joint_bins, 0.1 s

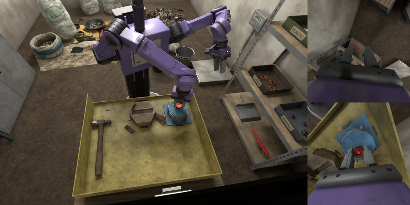R joints 143 -10 33 78 8 -79 104, 515 12 99, 0 0 -100, 69 72 0, 31. L joints 152 72 56 124 64 106 -79, 457 297 187, 42 5 -91, -91 6 -42, 35. Torso joints 648. Base. Camera 835 -302 756, -50 25 -83, 45 89 0

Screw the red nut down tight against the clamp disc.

123 135 138 129 115 125 96 111 128 129 128 128 128 128 128 96 128 128 128 128
